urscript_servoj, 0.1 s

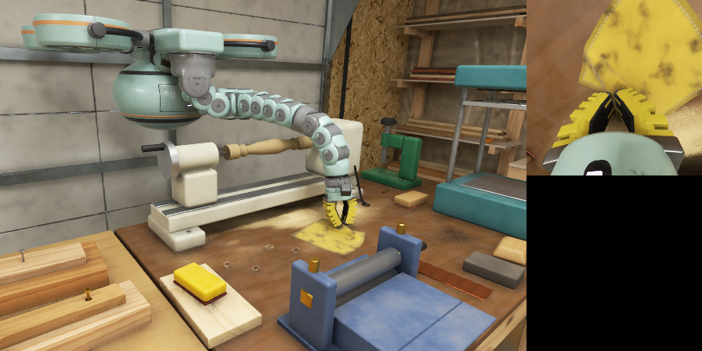R joints -72 31 31 -3 -1 -22 36, 690 203 26, 19 5 -98, -44 -89 -13, 3. Torso joints 628. Camera 1260 -514 405, -76 59 -28, 61 79 3
servoj([-1.2531, 0.5352, 0.5463, -0.0584, -0.0169, -0.3863, 0.6308])
rq_move(247)
set_torso([0.628])

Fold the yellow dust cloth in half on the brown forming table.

rq_move(136)
